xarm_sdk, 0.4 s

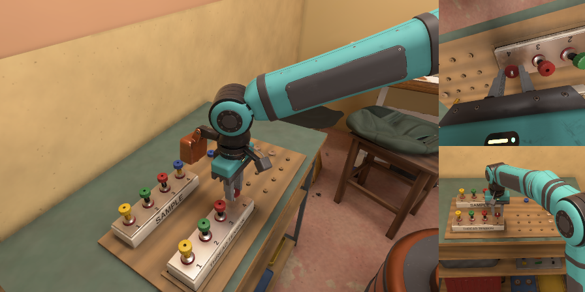R 768 91 808, 0 0 -100, 28 96 0, 29. Camera 646 530 1279, 27 -76 -59, -95 -30 -4
arm.set_servo_cartesian([767.6, 91.0, 807.7, 179.8, 0.0, 163.7])
arm.set_gripper_position(222)

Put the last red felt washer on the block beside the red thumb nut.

arm.set_servo_cartesian([767.4, 91.3, 795.1, 179.8, 0.0, 163.7])
arm.set_gripper_position(9)
